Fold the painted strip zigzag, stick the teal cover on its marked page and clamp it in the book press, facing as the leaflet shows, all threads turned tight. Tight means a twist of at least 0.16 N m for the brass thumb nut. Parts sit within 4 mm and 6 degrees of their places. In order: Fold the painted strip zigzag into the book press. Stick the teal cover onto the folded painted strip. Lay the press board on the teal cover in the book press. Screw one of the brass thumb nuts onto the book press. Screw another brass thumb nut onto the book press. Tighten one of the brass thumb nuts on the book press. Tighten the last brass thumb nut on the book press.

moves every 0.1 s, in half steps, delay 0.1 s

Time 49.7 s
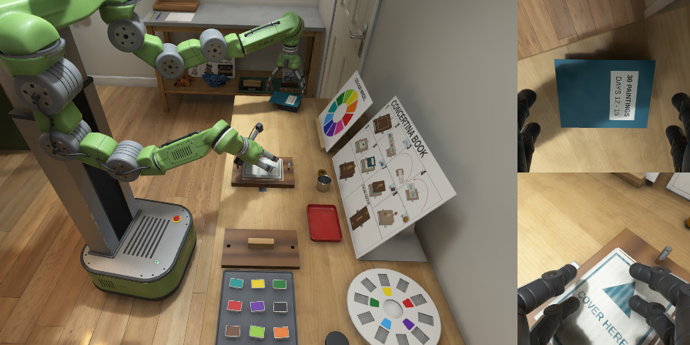C543 R506669457549571551571500430050t518467647i518533646m482533647r482467647e403652430 L531658565500600500595499467126t518574647i518426647m482426646r482574647e457609547

Lt500511494i500489495m500489495r500511495
Lt500520487i500479488m500480488r500520488
Lt500522483i500476484m500476484r500523484
Lt500516486i500481486r500518486
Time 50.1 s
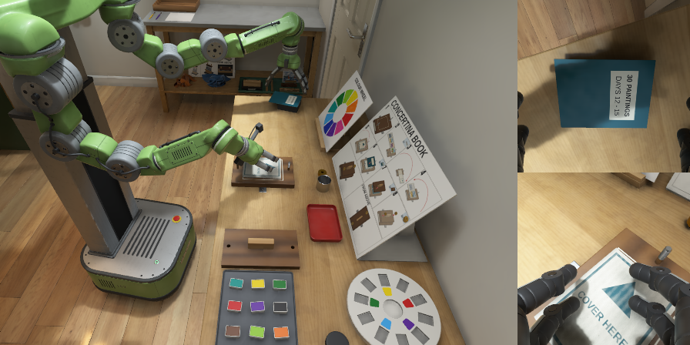C543 R506669457549571551571500430050t518467647i518533646m482533647r482467647e403652430 L531658565500600500595499467126t518593635i518408637m482408637r482592637e457609547

Lm500490492r500511492
hold
Li500499499
Lt500499502i500501501m500501501r500498501
L498518496t500493507i500508505m500508505r500492505
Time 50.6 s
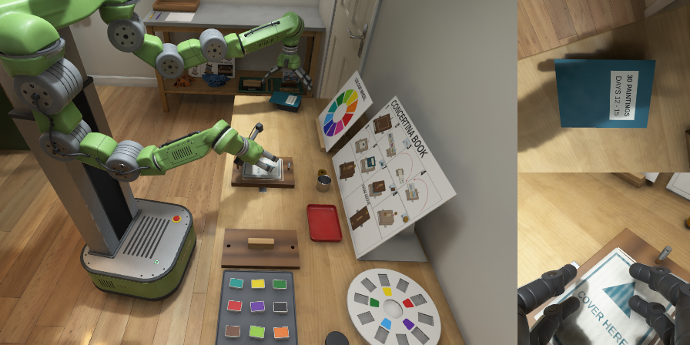C543 R506669457549571551571500430050t518467647i518533646m482533647r482467647e403652430 L531658565500600500595499467126t518600627i518398629m482399629r482603629e457609547

Re503498499 L499544494500498500500t500488510i500513508m500513508r500487508e504542498
L497556493t500489508i500512507m500512508r500488507
L498548496t500488508i500511507m500511507r500489507
L498538496t500495503i500506504m500506504
